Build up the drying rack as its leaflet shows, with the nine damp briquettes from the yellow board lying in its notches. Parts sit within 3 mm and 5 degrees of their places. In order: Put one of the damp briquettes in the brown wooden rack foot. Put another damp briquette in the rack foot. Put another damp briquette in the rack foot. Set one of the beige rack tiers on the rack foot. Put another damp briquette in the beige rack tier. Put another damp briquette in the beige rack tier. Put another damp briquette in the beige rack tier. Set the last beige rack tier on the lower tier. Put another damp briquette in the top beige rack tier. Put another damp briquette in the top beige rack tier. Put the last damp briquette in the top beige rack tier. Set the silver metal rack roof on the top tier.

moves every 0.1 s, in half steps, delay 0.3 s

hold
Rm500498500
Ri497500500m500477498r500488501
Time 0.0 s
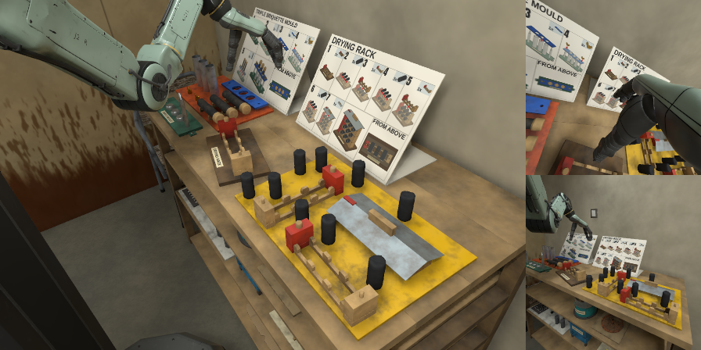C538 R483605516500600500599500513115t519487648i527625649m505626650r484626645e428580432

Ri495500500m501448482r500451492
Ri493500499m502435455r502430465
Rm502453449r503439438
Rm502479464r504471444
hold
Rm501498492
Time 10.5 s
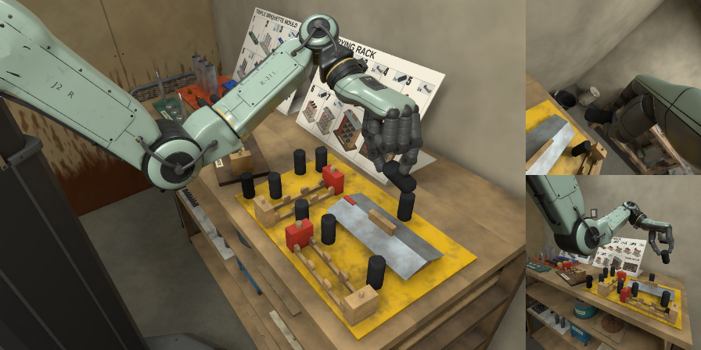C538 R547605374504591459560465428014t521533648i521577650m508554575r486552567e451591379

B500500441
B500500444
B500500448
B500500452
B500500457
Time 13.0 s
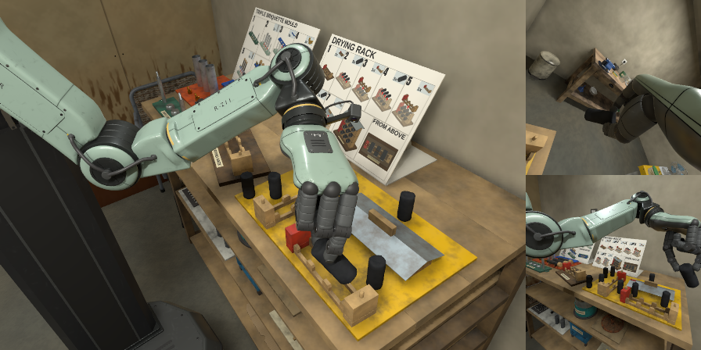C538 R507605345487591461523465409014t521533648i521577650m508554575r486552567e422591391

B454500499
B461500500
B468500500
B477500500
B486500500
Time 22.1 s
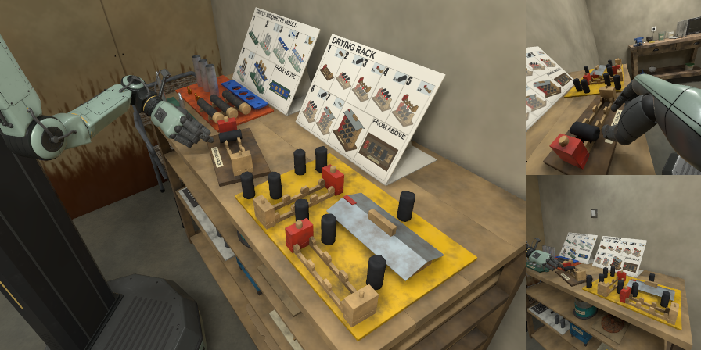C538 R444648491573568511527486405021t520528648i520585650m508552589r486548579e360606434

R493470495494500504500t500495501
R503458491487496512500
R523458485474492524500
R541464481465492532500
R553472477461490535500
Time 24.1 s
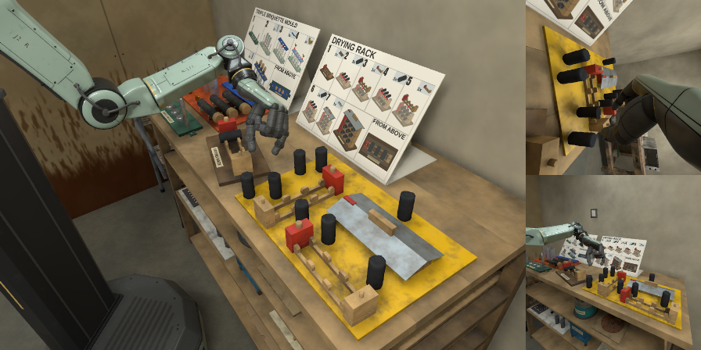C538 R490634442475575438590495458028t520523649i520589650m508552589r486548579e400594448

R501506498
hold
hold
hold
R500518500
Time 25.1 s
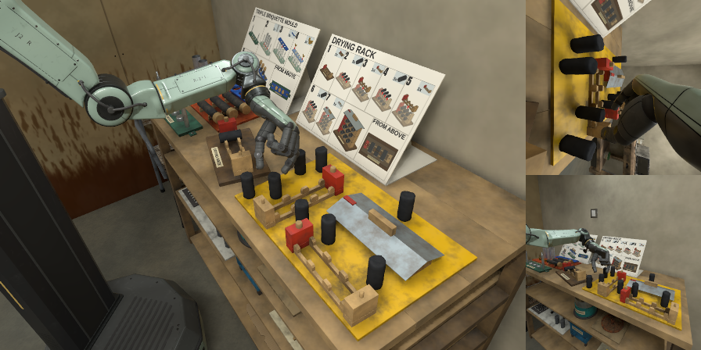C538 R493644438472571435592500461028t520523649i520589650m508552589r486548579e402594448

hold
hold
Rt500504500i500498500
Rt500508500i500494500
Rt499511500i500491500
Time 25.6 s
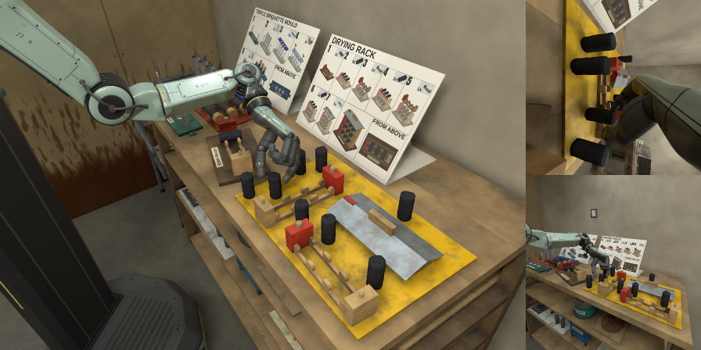C538 R493648438473571435592500461028t520523649i520589650m508552589r486548579e402593448

Rt500506500i501489500
Rt500505500i501494500
Rt500501499i500498499
Rt501508498i501494498m500500499r500500499
Rt501513496i502488496m500499496r500500496
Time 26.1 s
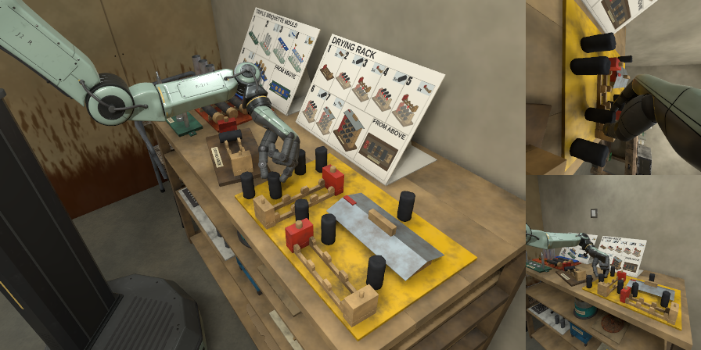C538 R493648438473571435592500461015t519532649i520580651m508552589r486548579e402593448

Rt501516496i502485496
Rm500500496r500500496
Rm500500496r500500497
Rm500500496r500500497
Rm500500496r500501497
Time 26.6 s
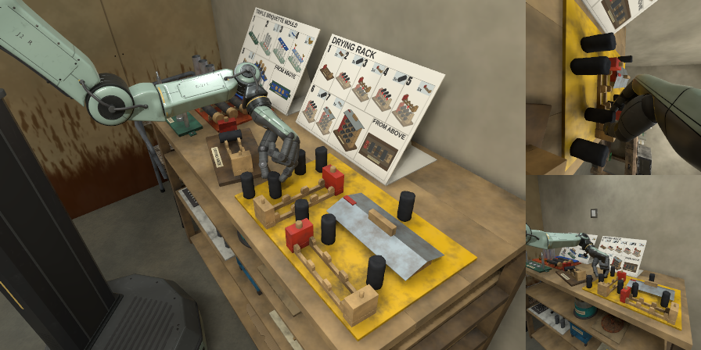C538 R493648438473571435592500461012t520534648i520579650m508552585r486548575e402593448

R499496502m500500496r500501497
R498476506501502498500
R493454514503504491500m500500497r500501497
R478440543512510473500
R463436570520516456500m500501498r500501498
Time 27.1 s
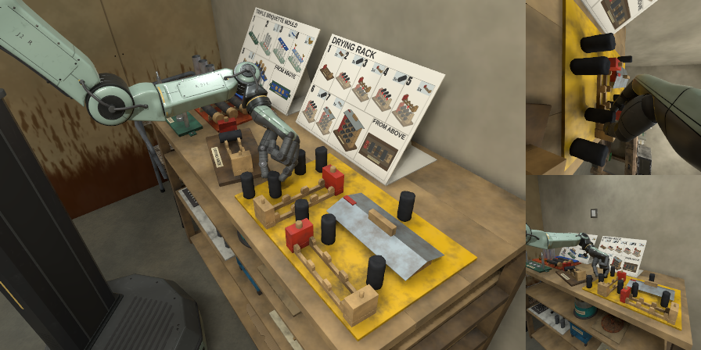C538 R493646438473571435592499461012t520534648i520579650m509552579r486549571e402594448

R452450584528520448500
R446470587532522444500m500502499r500502499
R445484580535522445500
R443492573537522447500
R442496564540522451500
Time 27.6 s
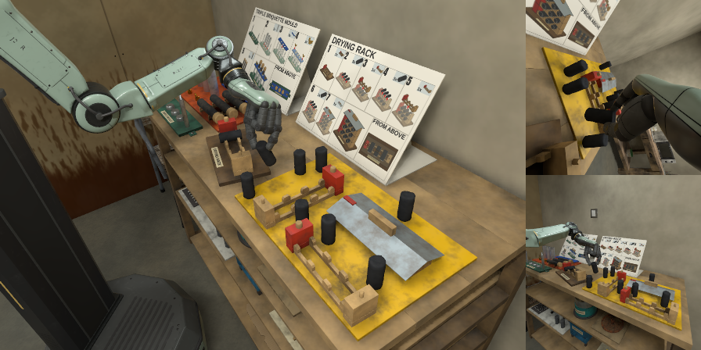C538 R484633458499589455579474445013t519534648i520579650m509553577r486551568e388599448

R442498557541520453500
R441502550542520456500
R440506542543518458500
R442512534543518460500
R445520528544518463500
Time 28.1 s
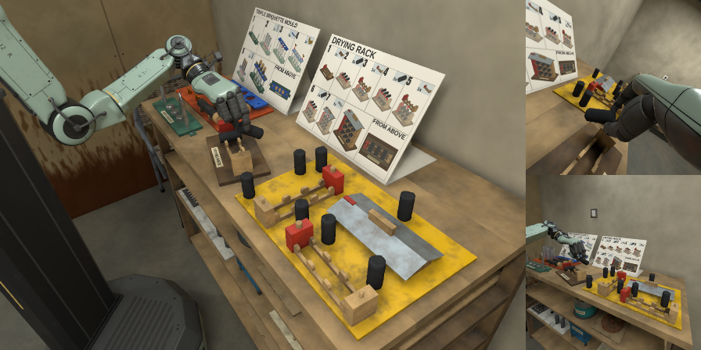C538 R469632476537592487551468420013t519534648i520579650m509554576r486552568e372604443

R447528523543516465500
R451544516538512472500
R460556511531510480500
R476554506521506489500
R490544503510502495500
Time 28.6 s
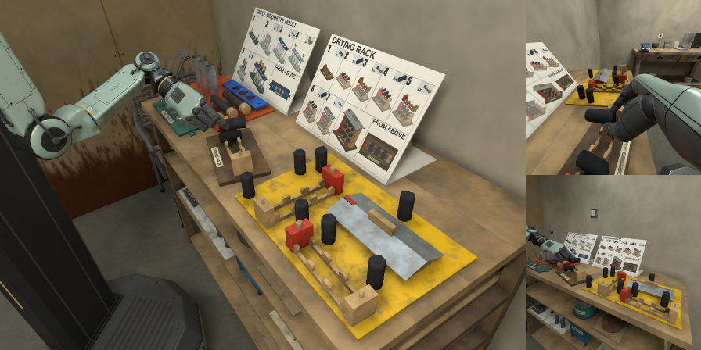C538 R455638485567573512529489405013t519534648i520579650m509554576r486552568e361606432

R497526501
R500510500
hold
hold
hold
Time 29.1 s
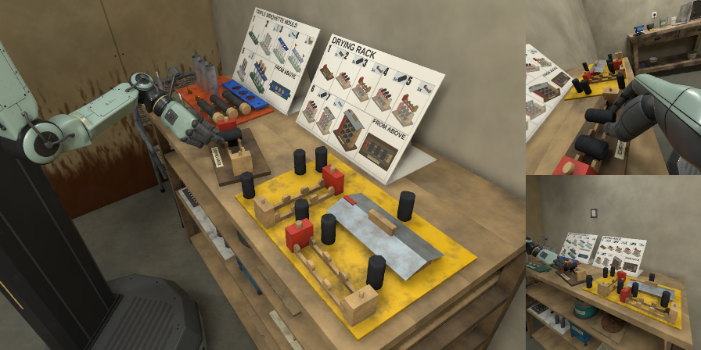C538 R452647486572568517526497403013t519534648i520579650m509554576r486552568e359606430

R499516497
R499530497501500498500
R500534500
R500530500t503515496m500500499
R500522500
R500512500t502511497i501489497
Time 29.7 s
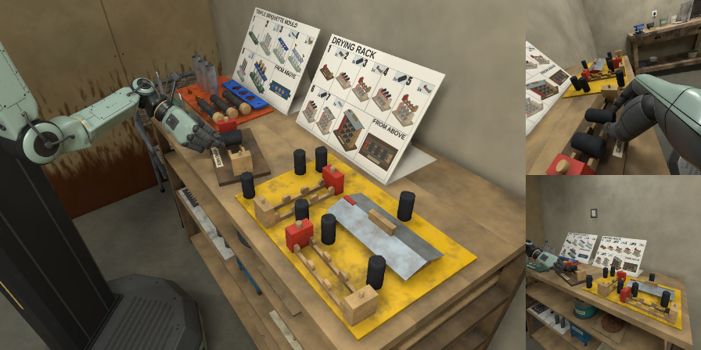C538 R452652486572567517526497403013t519534648i520579650m509554576r486552568e359606430

R500506500t500504499i501496499m500500501
Rt499500500i500501500m500500501
Rt499499500
hold
Rt500499500i500501500
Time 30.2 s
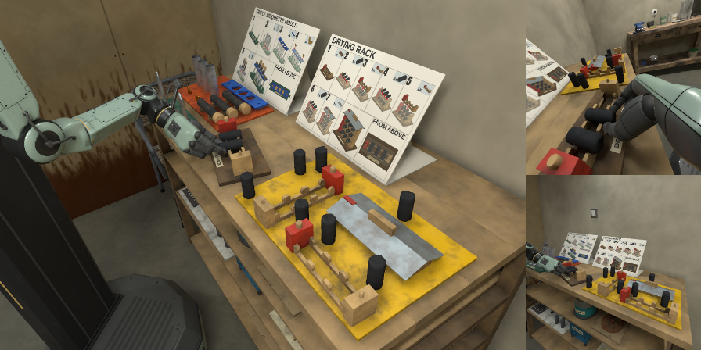C538 R452656486572567517526497403015t520533648i520580650m509554576r486552568e360606431

Rt500497500i500503500
Rt500496500i500504500
hold
Ri499500500m500499506r500498505
R496500499t500499500i499500500m500500507r500497508
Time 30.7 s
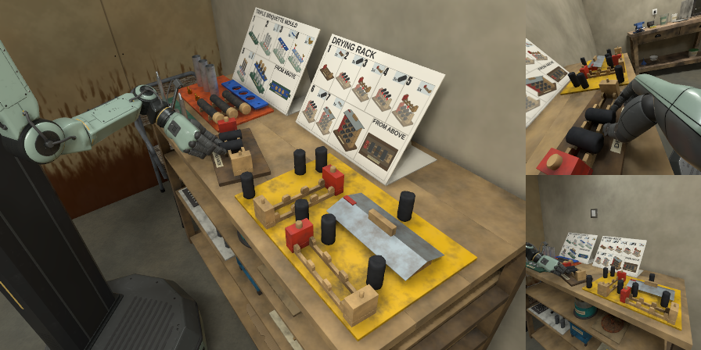C538 R452656486572567517526497404020t519530649i520584650m509554576r486552568e360606431

R484498496m499500507r500497508
R474498490m499499506r500499506
R475500476r500499504
R484500464m500499504r500500503
R501500464
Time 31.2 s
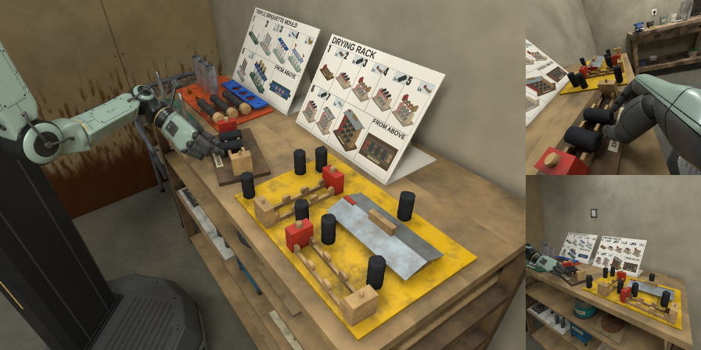C538 R449656485572567517526497404022t519528649i520585650m508553584r486549576e358606429

R513500471m500500503
R516500485
R517498500
R516500504
R514500503m500501500
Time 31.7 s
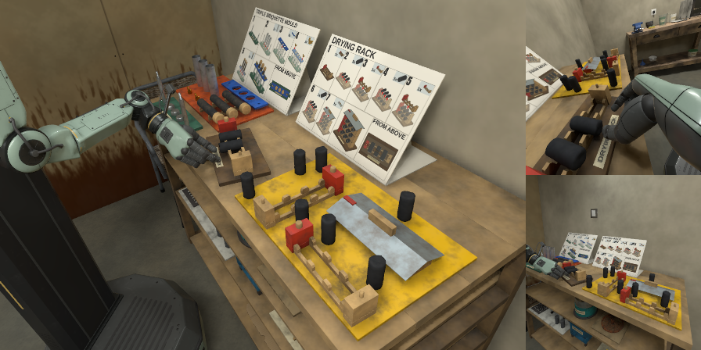C538 R450656477572567517526497404021t519528649i520585650m508552589r486549579e355606423

R507500503
R500500500
R487494495
R477486494
R475472497
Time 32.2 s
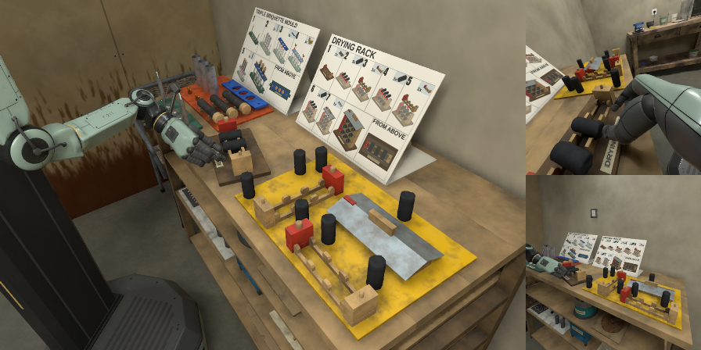C538 R452656478572567517526497404022t519528649i520585650m508552589r486549579e356606425

R483460500
R491472501
hold
hold
hold
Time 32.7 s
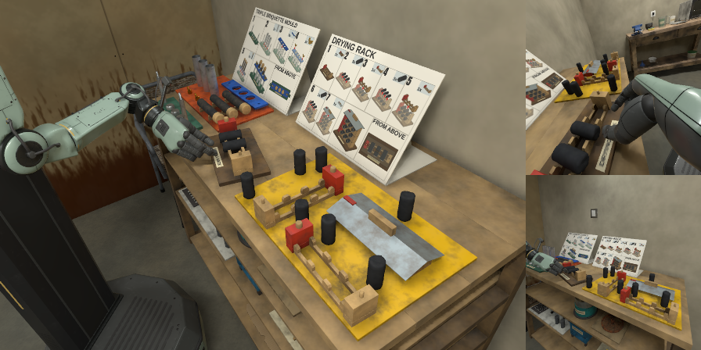C538 R447649477572567517526497404022t519528649i520585650m508552589r486549579e354606421

hold
R504484489496498505500t500496500i500503500
R512470474491494514500t500495500i500504500
R531466456485492522500
R549468442479490528500
R557472438477488532500
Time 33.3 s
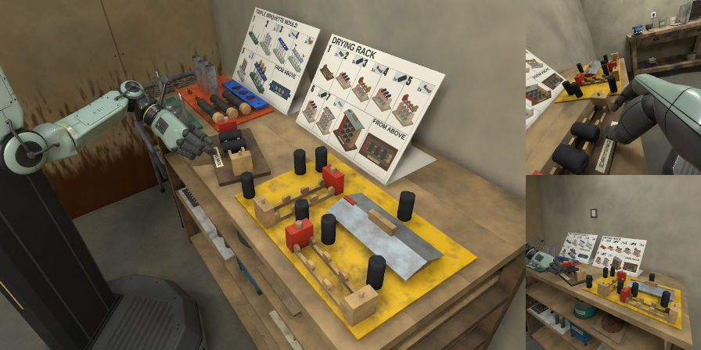C538 R448646475570570517528495404024t519526649i520587650m508553589r486549579e353606420

R558478443475486531500
R558482443475486533500
R560484443472486534500
R562486442472486536500
R567488442470484540500
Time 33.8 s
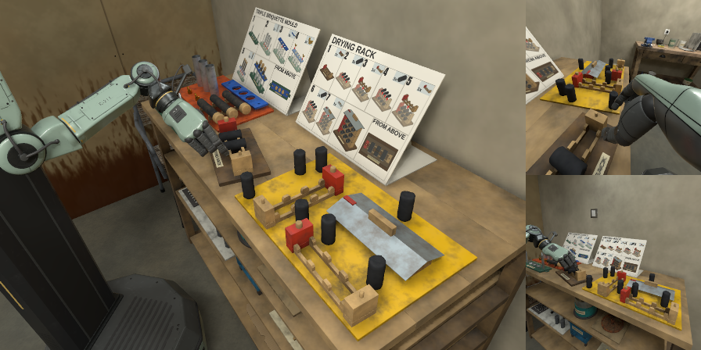C538 R460640459544589508542487410028t519523649i520589650m508553589r486549579e356606426

R572490439467482543500
R575492436464482546500
R578492433464482546500
R581494432464480546500
R578498433466482545500
